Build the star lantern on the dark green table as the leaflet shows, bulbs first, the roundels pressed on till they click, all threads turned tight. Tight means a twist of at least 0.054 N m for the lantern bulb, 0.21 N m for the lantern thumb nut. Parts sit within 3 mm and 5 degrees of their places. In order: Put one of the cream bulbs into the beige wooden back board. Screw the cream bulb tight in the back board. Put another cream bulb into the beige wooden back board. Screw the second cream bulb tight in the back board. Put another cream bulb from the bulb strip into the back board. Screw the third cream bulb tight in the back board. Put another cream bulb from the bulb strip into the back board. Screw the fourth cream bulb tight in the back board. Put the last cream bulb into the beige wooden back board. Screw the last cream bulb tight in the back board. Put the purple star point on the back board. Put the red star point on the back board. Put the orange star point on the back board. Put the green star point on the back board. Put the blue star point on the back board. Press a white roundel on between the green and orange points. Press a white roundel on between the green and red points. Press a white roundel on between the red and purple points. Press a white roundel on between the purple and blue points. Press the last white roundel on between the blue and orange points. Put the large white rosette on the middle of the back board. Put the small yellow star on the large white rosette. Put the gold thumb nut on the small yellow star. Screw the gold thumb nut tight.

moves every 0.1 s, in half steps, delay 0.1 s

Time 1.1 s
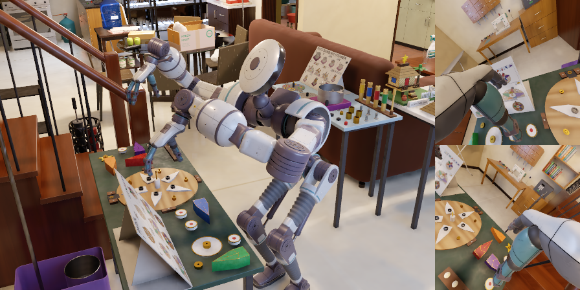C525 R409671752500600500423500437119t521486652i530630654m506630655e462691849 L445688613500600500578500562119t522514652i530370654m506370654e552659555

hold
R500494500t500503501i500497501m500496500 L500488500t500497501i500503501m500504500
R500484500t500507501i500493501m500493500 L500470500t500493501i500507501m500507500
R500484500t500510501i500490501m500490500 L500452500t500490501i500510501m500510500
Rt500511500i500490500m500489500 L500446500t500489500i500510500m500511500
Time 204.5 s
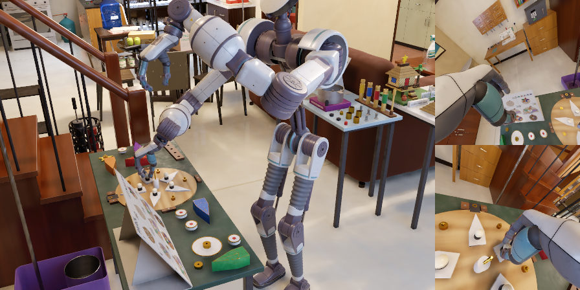C525 R413739687499600500401499516015t524539654i531574654m505576654e459692796 L445609613500600500578500562050t522477653i530407655m506407654e550611573

R506502502498400499500i499506500
R506502502499390497500t498497499e474400604
R505502504499394497500t499500500i499502501
R505500504496402499500
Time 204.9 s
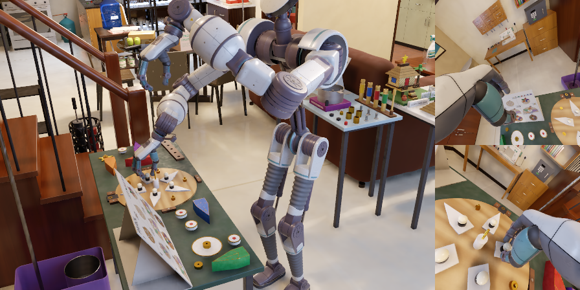C525 R413740688499600503416501445024t522535653i530580655m505579654e454674815 L445609613500600500578500562050t522477653i530407655m506407654e550611573

R505500504495412496500
R503498503495424496500
R499498502494432498500
R499498502496434499500e473448498
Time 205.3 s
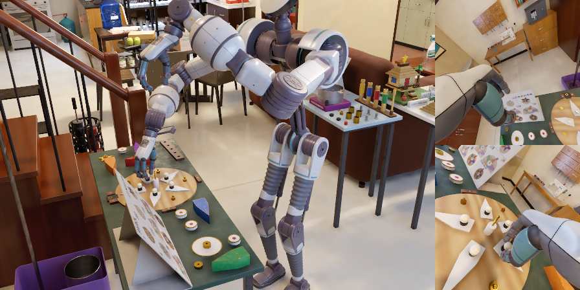C525 R413740689499600501460501408023t522536653i530580655m505580654e449661820 L445609613500600500578500562050t522477653i530407655m506407654e550611573

R499498502497436497500
R497498501499440497500
R499502502499440497500
R500500500499438497500
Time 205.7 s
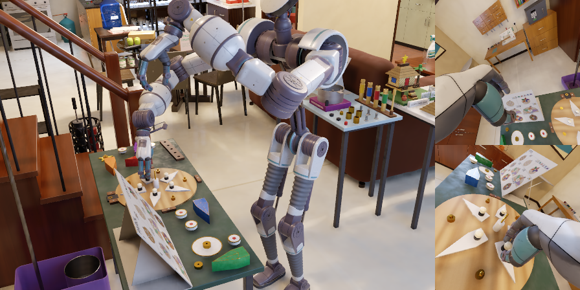C525 R413740689499600501504501400023t522536653i530580655m505580654e445656817 L445609613500600500578500562050t522477653i530407655m506407654e550611573

R498498499498430499500
R498498499498424499500
R498498499501418498500
R496498499501404498500e469520410
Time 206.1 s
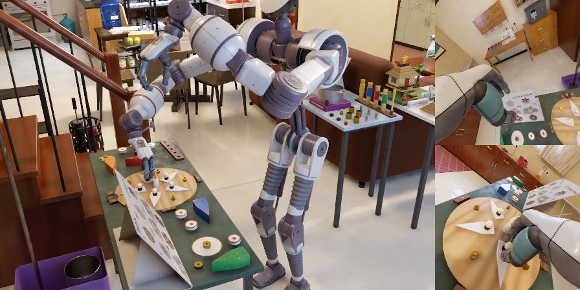C525 R413739690499600500555500417023t522536653i530580655m505580654e442660806 L445609613500600500578500562050t522477653i530407655m506407654e550611573

R495500496501392498500
R496500494503386499500
R496498494502386501500m501500501e469500382
R498496495502386501500m501500500
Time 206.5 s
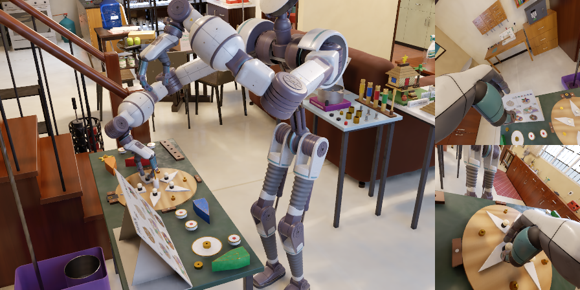C525 R412740689500600499599500483023t522536653i530580655m506580654e435663784 L445609613500600500578500562050t522477653i530407655m506407654e549611573

R498496495504392501500e476480402
R500498494504408501500
R498498495504430501500e485478447
R501502496503456499500
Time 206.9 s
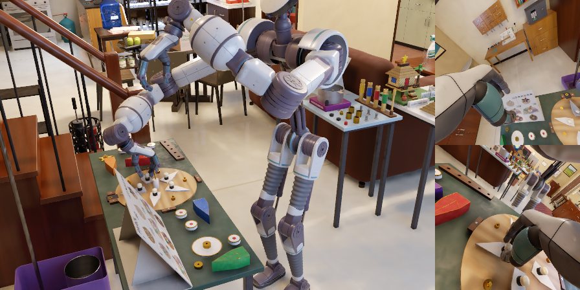C525 R412739689500600499588500548024t521536653i530580655m506580654e432659769 L445609613500600500578500562050t522477653i530407655m506407654e550611573

R501500498503476499500e490482481
hold
R500500500500498500500
hold
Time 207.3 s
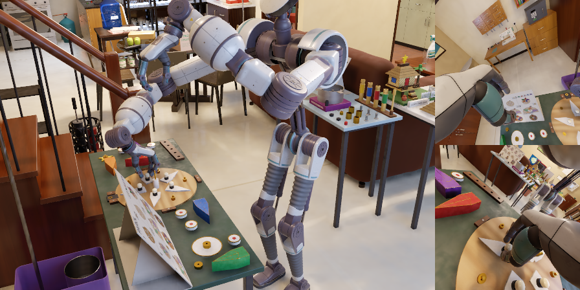C525 R412739689500600500582500557024t521536653i530580655m506580654e430657766 L445609613500600500578500562050t522477653i530407655m506407654e549611573

hold
Rt500503500i500496500m499498500
R498500499499502502500t500505500i500494500m499496500
R500500500499504502500i500494500m500496500
R500500500500506500500t500504500i500494500m500495500
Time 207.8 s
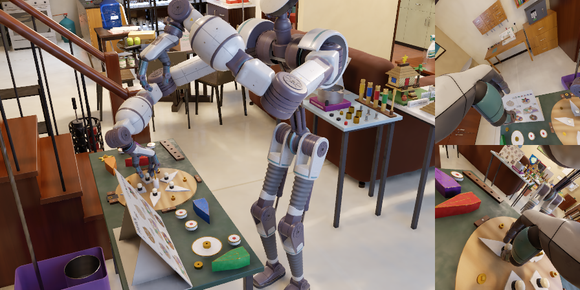C525 R411739688500600500583500556017t522539653i530576655m505578654e430657767 L445609613500600500578500562050t522477653i530407655m506407654e549611573

R500500500501516498500t500504500i500494500m500501500
R500500500500530500500t500504500i500499499
R499502502498552499500t500501500i500497499m500498500
R501502503498572499500t500505498i500494498m500496499e508506550
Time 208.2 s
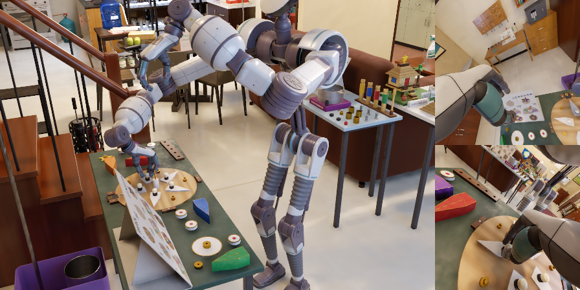C525 R412739689500600500591500541013t522542654i530573655m505578655e431658770 L445609613500600500578500562050t522477653i530407655m506407654e549611573

R503502503498592499500t501507498i500492498m500495499
R501500503498606499500t501509497i500492497
R501502503496614499500t501509497m501495498e523498610
R502502501496614500500
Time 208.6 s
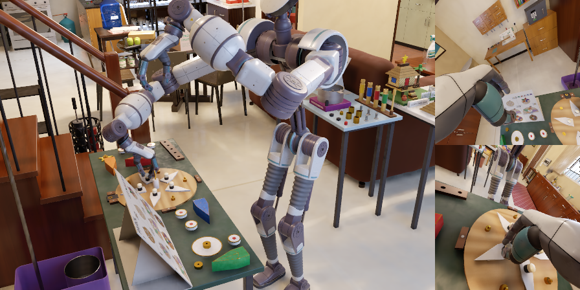C525 R413739689500600501596501473009t522544653i530570654m505576655e435659788 L445609613500600500578500562050t522477653i530407655m506407654e550611573

R500500500496610500500t501509497i499493498m501494498
R500500500496604500500
R499500502496590500500e525472583
R497500501496574500500i499492497
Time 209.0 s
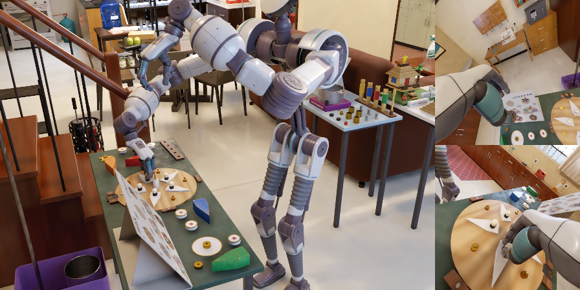C525 R413740689500600502548502412009t522544652i530571655m506576655e440655808 L445609613500600500578500562050t522477653i530407655m506407654e550611573

R498500499496564500500
R497500501497562501500
R497500501497562501500e520502536
R497500501497562501500e531528531
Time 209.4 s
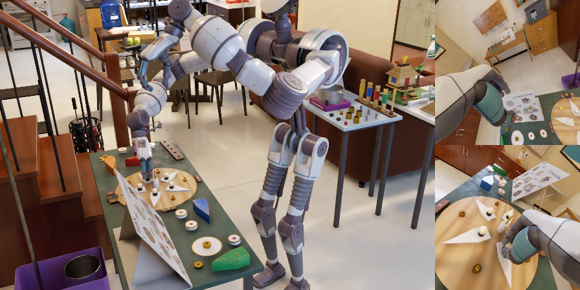C525 R414740689501600501502501400009t523544652i530570654m506576655e444653817 L445609613500600500578500562050t522477653i530407655m506407654e550611573

R497500501497562501500e539550526
R497500501499562502500
R497500503501566503500
R495500502501570503500
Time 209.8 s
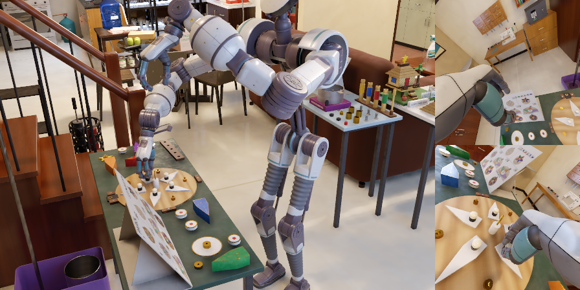C525 R414740688502600500457501410009t523544652i530571654m506576655e450662820 L445609613500600500578500562050t522477653i530407655m506407654e550611573

R495500502501572503500
R495500502501584503500
R495500502502598501500
R493498502504608501500
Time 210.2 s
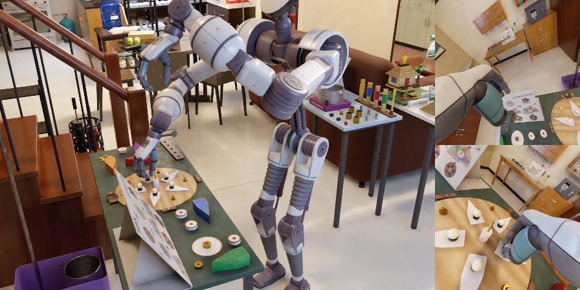C525 R414740687502600499414501448009t523544652i530571655m506576655e456677813 L445609613500600500578500562050t522477653i530407655m506407654e550611573

R493498502504612501500t498509498e525600394
R497498503504604501500e513574391
R497498503506588502500
R499498504506554502500
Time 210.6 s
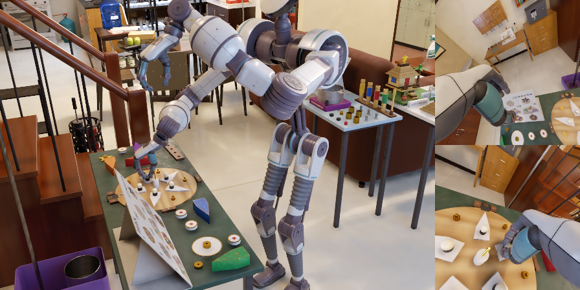C525 R413740687501600498403501523009t524543653i530570654m506574654e461695792 L445609612500600500578500562050t522477653i530407655m506407654e549611573

R501498503504522501500
hold
hold
Rt497509497i499495498m500497498
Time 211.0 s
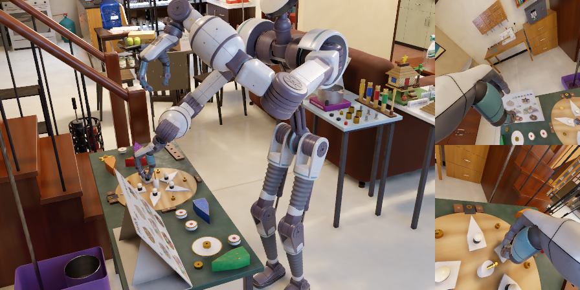C525 R413740687500600499408500540009t524543653i530570654m506574654e461697788 L445609613500600500578500562050t522477653i530407655m506407654e550611573

R503498503503496499500t499504499i500498499m500499499
Rt500499500i500501500m500501500
R503498503500492500500
R503500503500480500500m500501500
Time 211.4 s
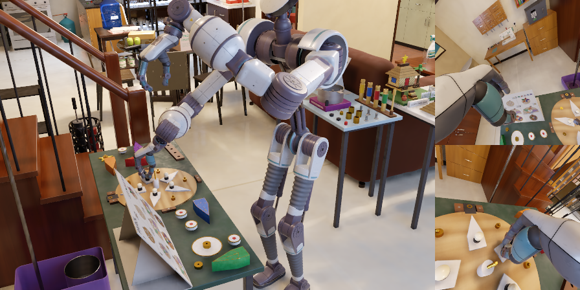C525 R413740687500600500408500539011t524542653i531571655m506575654e461697789 L445609613500600500578500562050t522477653i530407655m506407654e549611573

R503500503500466500500t499499500i500501500m500501500e486470542
R503500503500442500500t499498500i500502500m500503500
R503500503500418500500t499494499i500506499m500505500
R505500504500400500500t498494499i499508499m500504500
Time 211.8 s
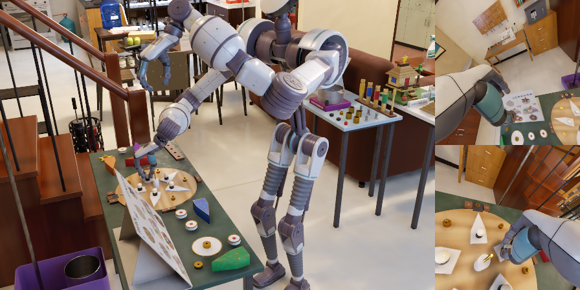C525 R413740687500600501400500508016t524539654i531574655m506577654e458688801 L445609613500600500578500562050t522477653i530407655m506407654e550611573

R505500504498392499500t497495499m500502500e475400602
R505500504496394499500t498499500i499503500
R506498502496402499500t499501501i500500501
R504500501496412499500t500502501i500499501
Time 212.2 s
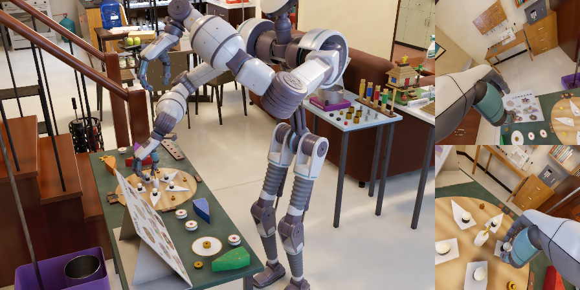C525 R413740688499600502421501438026t522534653i530581654m506580654e453669817 L445609613500600500578500562050t522477653i530407655m506407654e550611573

R499498502494424498500
R499498504494430498500t500501500
R499498502496434499500e473448498
R499498502499438497500
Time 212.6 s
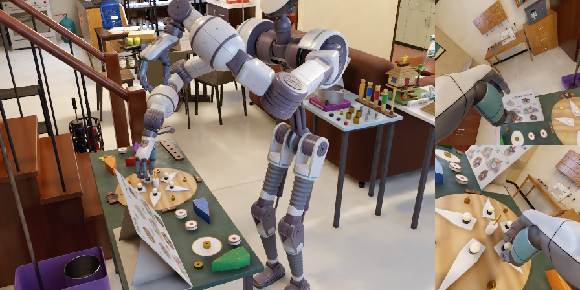C525 R414740689499600501466501406024t522536654i530580655m506580654e448658819 L445609613500600500578500562050t522477653i530407655m506407654e550611573

R497496501499440497500
R499500502498440499500
R498498499498436499500
R496498499498430499500
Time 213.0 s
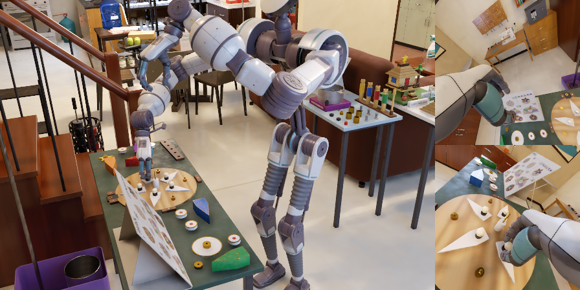C525 R413740689499600501509501400024t522536654i530580655m506580654e444656815 L445609613500600500578500562050t522477653i530407655m506407654e550611573

R496498499499424497500
R496500499501416498500
R496500499500402500500
R497498497500392500500e467516394
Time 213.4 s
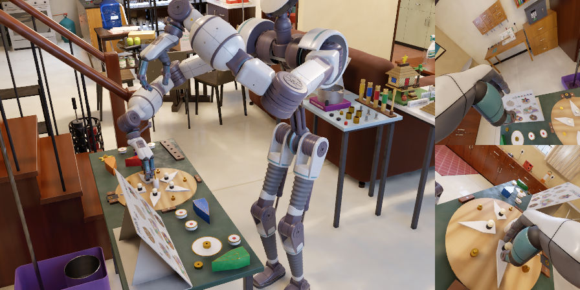C525 R413740690500600500563500422024t522536654i530580655m506580654e440661801 L445609613500600500578500562050t522477653i530407655m506407654e550611573

R498498495502388501500
R496498494502386501500
R496498494504386501500e474494386
R496498494504392501500e473478399
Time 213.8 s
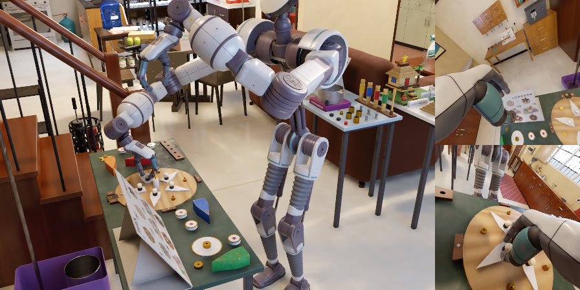C525 R412740689500600498600500494024t522536654i530580655m506580654e434662779 L445609613500600500578500562050t522477653i530407655m506407654e550611573

R497498492504408501500
R500500496504430501500e485480445
R500500496502456501500
R499498497502476501500e490482481
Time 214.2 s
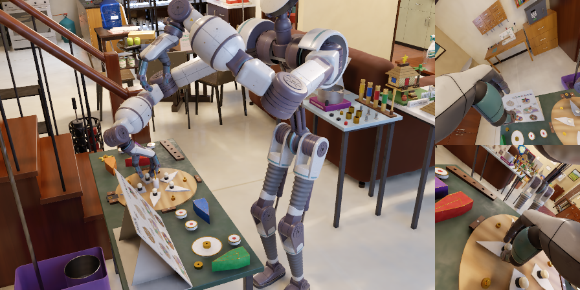C525 R412739689500600500586500551024t522536654i530580655m506580654e431658767 L445609613500600500578500562050t522477653i530407655m506407654e550611573

hold
hold
hold
hold
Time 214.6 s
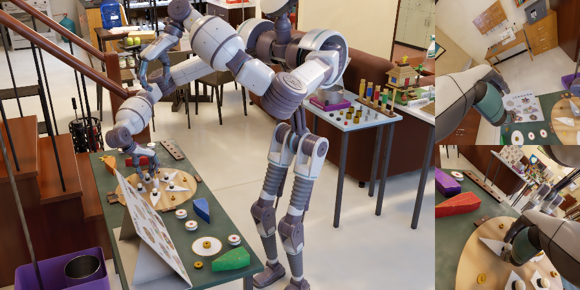C525 R412739688500600500582500557024t522536654i530580655m506580654e430657766 L445609613500600500578500562050t522477653i530407655m506407654e549611573

R500502500t500503500i500496500m500498500
Rt500506500i500494500m500495500
R500502500500502500500i500494500
R500500500500508500500t500505500i500494500m500495500
